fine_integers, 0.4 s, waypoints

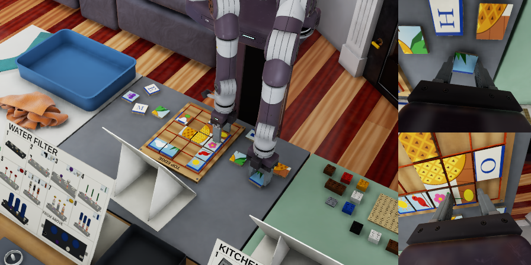R 299 81 36, 0 0 -100, -100 0 0, 57. L 389 288 22, 0 0 -100, 13 99 0, 50. Base. Camera 1512 750 1389, -60 -38 -70, -56 83 3
29876,8109,3552,-22209,22201,-33,5705,38947,28775,2250,-2038,-31308,-22,5004,0,0,0

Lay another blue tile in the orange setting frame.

30007,3510,5366,-22169,22257,-39,6364,40267,24148,5713,-1637,-31343,2,4604,-12,1,1
